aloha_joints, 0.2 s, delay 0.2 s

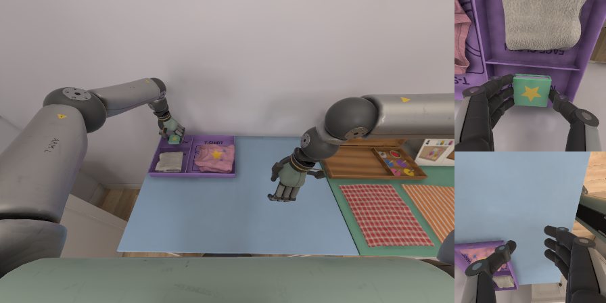R joints 111 53 -109 141 -69 7 -1, 358 -169 964, 0 18 -98, -100 2 0, 47, tips 0 -33 145, 23 32 147, 0 32 146, -23 32 147. L joints 92 20 -124 46 -62 24 31, 703 286 846, 6 -3 -100, 2 100 -3, 56, tips 0 39 145, 23 -35 147, 0 -34 147, -23 -34 146. Torso joints 732. Base. Head 0 52. Camera 131 -1 1452, 62 0 -79, 0 -100 0
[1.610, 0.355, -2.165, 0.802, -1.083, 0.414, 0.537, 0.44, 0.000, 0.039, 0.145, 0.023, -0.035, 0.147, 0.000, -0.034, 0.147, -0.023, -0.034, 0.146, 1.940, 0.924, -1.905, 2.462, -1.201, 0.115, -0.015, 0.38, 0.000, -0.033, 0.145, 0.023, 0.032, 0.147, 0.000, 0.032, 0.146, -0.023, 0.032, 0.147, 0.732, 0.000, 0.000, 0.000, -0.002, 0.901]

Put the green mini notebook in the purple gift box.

[1.572, 0.328, -2.177, 0.747, -1.062, 0.424, 0.528, 0.33, 0.000, 0.028, 0.143, 0.023, -0.028, 0.146, 0.000, -0.028, 0.146, -0.023, -0.027, 0.146, 1.940, 0.924, -1.905, 2.463, -1.201, 0.115, -0.014, 0.38, 0.000, -0.033, 0.145, 0.023, 0.032, 0.147, 0.000, 0.032, 0.146, -0.023, 0.032, 0.147, 0.732, 0.000, 0.000, 0.000, -0.002, 0.901]
